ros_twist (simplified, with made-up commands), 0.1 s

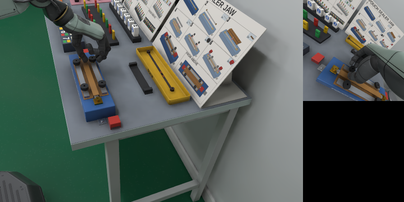R 602 27 877, 0 -1 -100, 98 -18 0, 26, tips 19 34 148, 31 79 150, 8 79 150, -13 48 80. Base. Camera 375 -690 1361, 42 60 -68, 86 -51 7

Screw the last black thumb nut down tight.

twist: {linear: {x: 0.006, y: -0.004, z: -0.001}, angular: {x: -0.01, y: -0.03, z: 1.00}}
gripper: {position: 0.025}
thumb: {thumb_x: 0.000, thumb_y: 0.000, thumb_z: 0.000}
index: {index_x: 0.000, index_y: 0.000, index_z: 0.000}
middle: {middle_x: 0.000, middle_y: 0.000, middle_z: 0.000}
ring: {ring_x: 0.000, ring_y: 0.000, ring_z: 0.000}
cmd_vel: {linear: {x: 0.000, y: 0.000}, angular: {z: 0.00}}
